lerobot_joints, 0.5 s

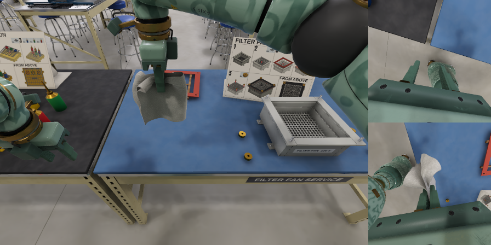R joints 113 -5 -89 60 145 -121 17, 504 61 317, 1 -1 -100, 100 0 1, 4. L joints 89 77 -83 131 115 -105 91, 382 329 179, 13 1 -99, 7 -100 0, 49. Torso joints 335. Base. Head 0 46. Camera 148 1 552, 69 0 -72, 0 -100 0
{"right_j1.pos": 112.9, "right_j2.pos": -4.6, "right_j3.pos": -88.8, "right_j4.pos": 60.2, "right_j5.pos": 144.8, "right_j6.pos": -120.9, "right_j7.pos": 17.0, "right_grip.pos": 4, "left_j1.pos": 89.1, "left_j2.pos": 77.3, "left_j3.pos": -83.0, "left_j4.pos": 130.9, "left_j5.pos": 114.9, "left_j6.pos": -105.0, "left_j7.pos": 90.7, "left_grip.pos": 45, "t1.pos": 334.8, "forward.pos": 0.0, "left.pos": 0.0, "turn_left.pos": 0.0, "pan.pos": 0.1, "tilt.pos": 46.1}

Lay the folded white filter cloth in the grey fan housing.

{"right_j1.pos": 112.9, "right_j2.pos": -4.4, "right_j3.pos": -88.8, "right_j4.pos": 60.4, "right_j5.pos": 144.9, "right_j6.pos": -120.9, "right_j7.pos": 17.0, "right_grip.pos": 1, "left_j1.pos": 89.2, "left_j2.pos": 77.1, "left_j3.pos": -83.1, "left_j4.pos": 131.0, "left_j5.pos": 115.0, "left_j6.pos": -105.2, "left_j7.pos": 91.1, "left_grip.pos": 45, "t1.pos": 334.7, "forward.pos": 30.5, "left.pos": -109.9, "turn_left.pos": 0.1, "pan.pos": 0.0, "tilt.pos": 46.1}
